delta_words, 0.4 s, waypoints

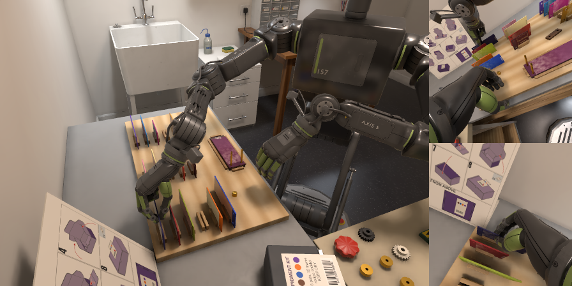R -136 544 446, 8 95 -30, -94 -3 -35, 0, tips 15 39 123, 23 53 125, 6 53 125, -10 41 60, -21 40 54. L 162 529 615, -6 99 13, 91 0 41, 35, tips 15 -22 125, 21 -71 125, 4 -72 126, -12 -73 122, -27 -75 109. Base. Camera 618, 0 59 81, 100 0 0

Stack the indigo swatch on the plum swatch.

R right 1 up 29 away 1t501513496i499494497m499492496r500501497l500500498 L open 1t500500500i500500500m500500500r500500500l500500500 B500500500
